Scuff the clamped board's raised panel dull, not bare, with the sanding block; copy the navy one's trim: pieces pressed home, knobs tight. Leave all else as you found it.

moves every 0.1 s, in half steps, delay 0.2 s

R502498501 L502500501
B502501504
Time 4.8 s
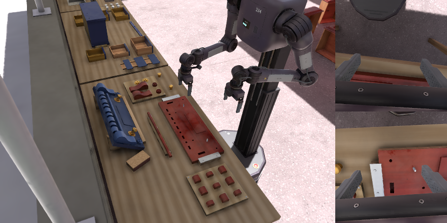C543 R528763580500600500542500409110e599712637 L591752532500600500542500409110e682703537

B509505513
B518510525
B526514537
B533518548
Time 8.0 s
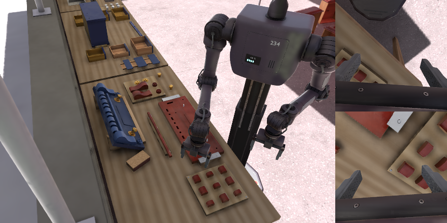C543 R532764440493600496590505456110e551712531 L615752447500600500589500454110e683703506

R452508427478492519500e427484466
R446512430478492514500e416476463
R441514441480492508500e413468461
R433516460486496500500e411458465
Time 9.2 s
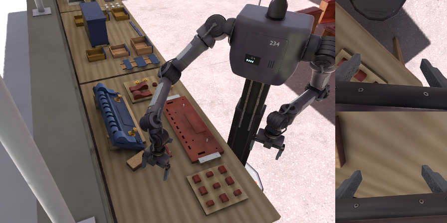C543 R481769435492599488580500440110e501684516 L615752447500600500589500454110e683703506

R457470558512528489500e477466494
R476480539509518494500e486478496
R491490521505508496500
hold
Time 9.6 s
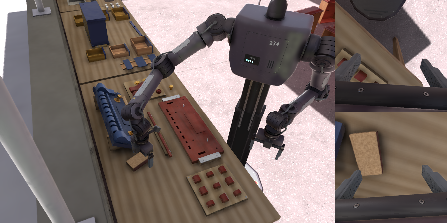C543 R470763448499600499566500425110e495676516 L615752447500600500589500454110e683703506

hold
R504498501
hold
R501500503502500501468
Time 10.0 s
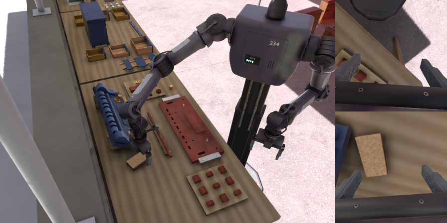C543 R470763448500600500565500424110e495676516 L615752447500600500589500454110e683703507

R497508508
R496516514
R492526523499498502500
R488536528499496502500
R484542531
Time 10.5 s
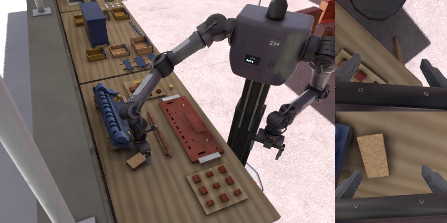C543 R469766450500600501565500424101e495676517 L615752447500600500589500454110e683703506

R483542532500498500500
R487536527500496500500
R492524519
R499508509
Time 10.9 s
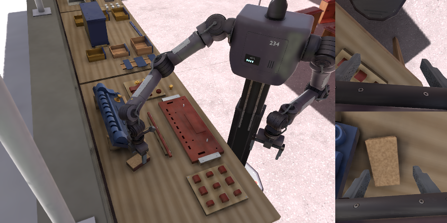C543 R465776457500600500567500426078e496678519 L615752447500600500589500454110e683703507

hold
hold
hold
hold
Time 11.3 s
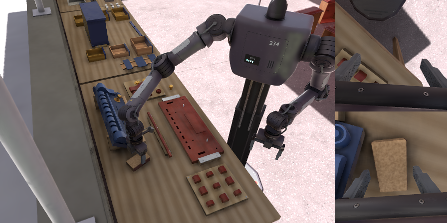C543 R464778459500600500568500426078e496679519 L615752447500600500589500454110e683703507

hold
R506496502
hold
R503496502
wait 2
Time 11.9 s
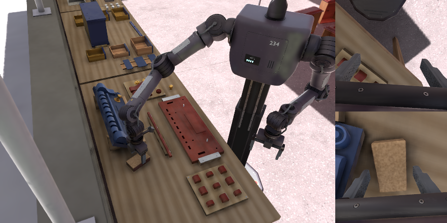C543 R464778459500600500568501426078e496679520 L615752447500600500589500454110e683703506

R502510501
R500522500
R503528499
R504528501
R502524501
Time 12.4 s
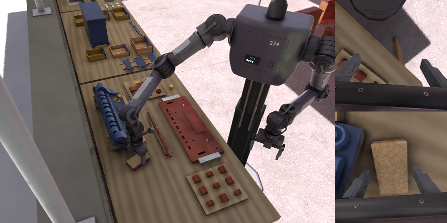C543 R464781459500600500568500426078e497680517 L615752447500600500589500454110e683703506

R503516499
R503506502
hold
hold
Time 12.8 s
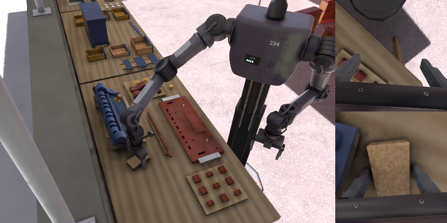C543 R464786459500600500568500426078e499681514 L615752447500600500589500454110e683703507

hold
R503498499500498500460
R503498499500498500460
R503496502500500500460
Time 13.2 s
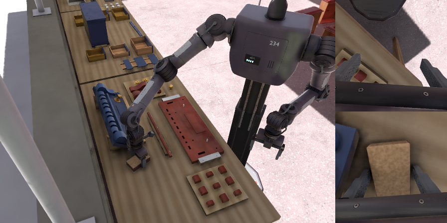C543 R464786459500600500568500427078e499681514 L615752447500600500589500454110e683703506

R503496502499502502460
R503498502499500502460
R503498502500500500490
R502496501500500500490
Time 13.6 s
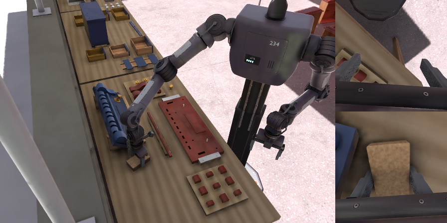C543 R464786459500600500568500427060e499681515 L615752447500600500589500454110e683703506

R503480499500500500490
R504462501
R507440507500498500500
R517426518500494500500
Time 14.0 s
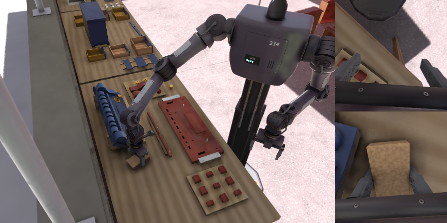C543 R464782459500600500568500427060e497680517 L615752447500600500589500454110e683703506

R539442545500482500500
R564470574500470500500
R580490589500464500500e484470600
R585500593501460498500
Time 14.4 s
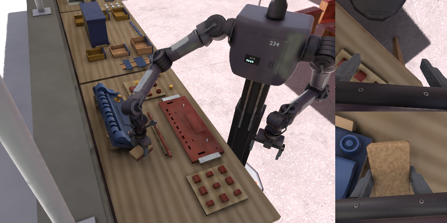C543 R472771468499600500577501436060e492676535 L615752447500600500589500454110e683703507

R587504594501460498500
R587504594499460497500
R584502594498460499500
R582502593500462500500
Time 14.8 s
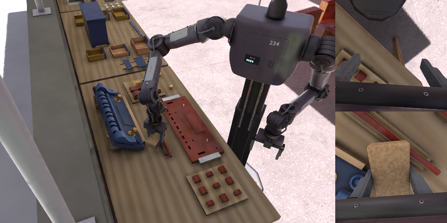C543 R490772489499600500593501463060e490666554 L615752447500600500589500454110e683703507

R584502594500462500500
R585502593500460500500
R585502593500460500500
R582502593501462498500
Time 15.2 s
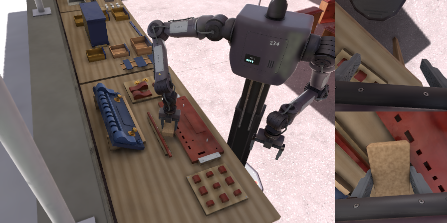C543 R509772510499600500600501493060e490653564 L615752447500600500589500454110e683703506

R582504593501462498500
R582504593500462500500
R573502585499466502500
R563504571498470499500
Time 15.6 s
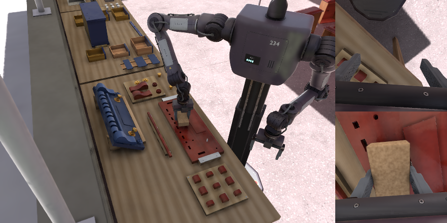C543 R527773531500600500597500522060e490646567 L615752447500600500589500454110e683703506

R539512543498480499500
R518518517500492500500
R507514504
hold
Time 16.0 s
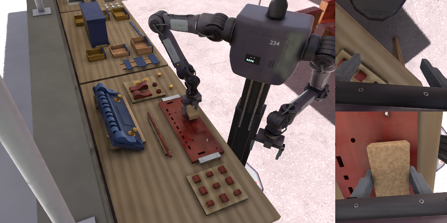C543 R536776541500600500593500537060e491648569 L615752447500600500589500454110e683703506

hold
hold
hold
hold
hold
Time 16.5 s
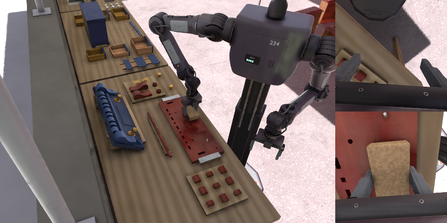C543 R536777541500600500593500537060e491648569 L615752447500600500589500454110e683703506

R500500500
hold
R503500499
hold
hold
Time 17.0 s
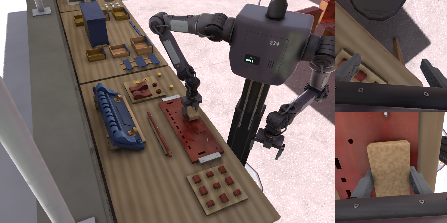C543 R536777541500600500593500537060e491649569 L615752447500600500589500454110e683703506

R503506502
R505512503
R503514502
R504512498
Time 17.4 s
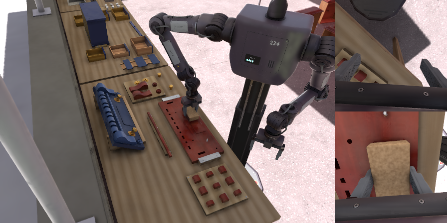C543 R536779541500600500593500537060e492650569 L615752447500600500589500454110e683703506

R508510488
R512512479
R517514461
R523514441
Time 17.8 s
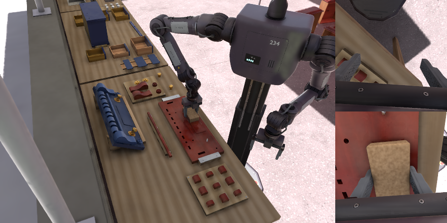C543 R537780540500600500593500537060e492652569 L615752447500600500589500454110e683703506

R529514423
R533514414
R535514408
R534514410
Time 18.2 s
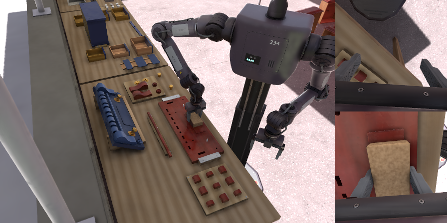C543 R543780527499600501593500537060e495663568 L615752447500600500589500454110e683703506

R530514419496500499500
R523514436e518550473
R502514487
R482514538
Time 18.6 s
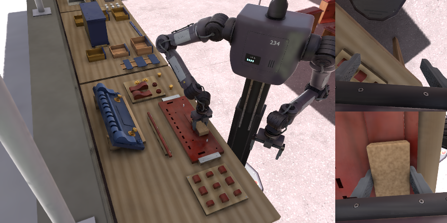C543 R549780512499600502593500538060e500677563 L615752447500600500589500454110e683703506

R463514584
R454512609
R451512616
R453512613
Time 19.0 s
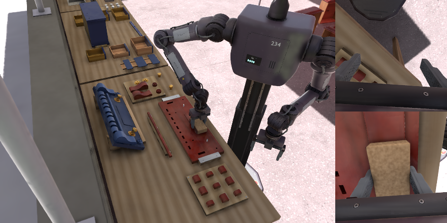C543 R543780524500600499593500537061e495663567 L615753446500600500589500454110e683703506

R460512600
R468512577
R491512521
R513512466
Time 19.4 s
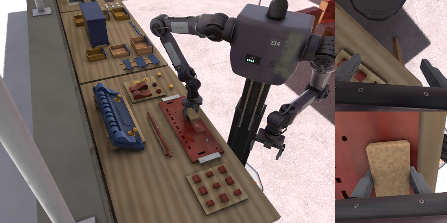C543 R536780543501600498593500537060e492650569 L615752447500600500589500454110e683703506

R532512420
R540512397
R544512387
R543512389
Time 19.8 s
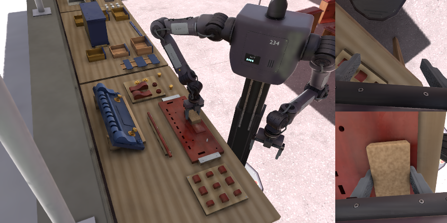C543 R541780531500600501593500537061e494659569 L615752447500600500589500454110e683703506

R537512402
R527512424
R505512482
R483512537
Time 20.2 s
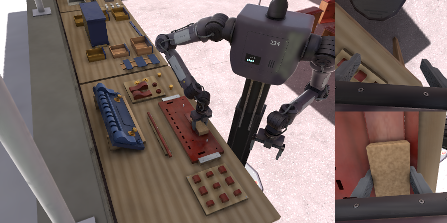C543 R548780512499600502593500538060e500676563 L615752447500600500589500454110e683703506

R466512583
R457512608
R452510615
R453510610 L499498504
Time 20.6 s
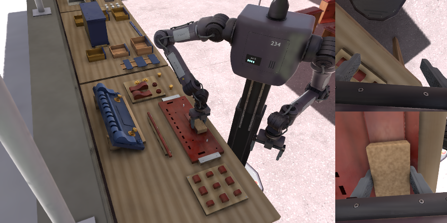C543 R543780524500600499593500537061e495663568 L615752446500600500589500454110e683703506

R459510598
R469510575
R491510521
R514510464
